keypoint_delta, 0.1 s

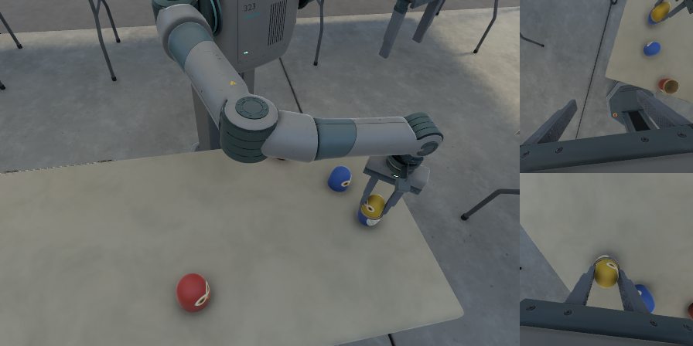R 337 713 455, 0 100 0, -89 0 45, 47. L 400 464 799, 0 100 0, -81 0 -59, 128. Base. Camera 790, 4 79 61, 100 -5 0

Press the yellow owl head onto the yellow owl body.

R500508501492500503510500494 L500500500 B500500500
